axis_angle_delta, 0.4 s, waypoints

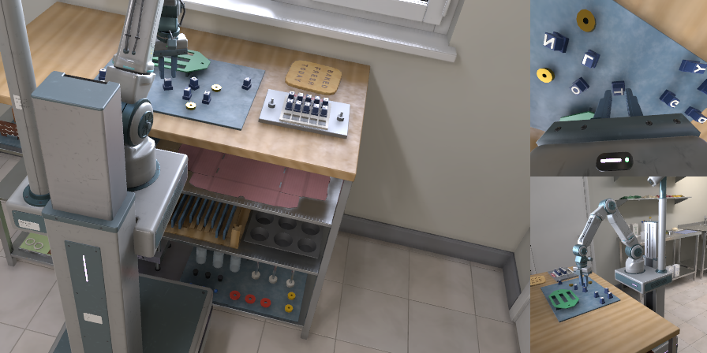R 500 30 62, -1 0 -100, -50 86 0, 25. Base. Camera -948 -418 971, 76 5 -65, 17 -98 11

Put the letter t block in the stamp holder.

position: 0.0 -0.1 -3.0; rotation: -0.03 0.01 -1.00 0.5
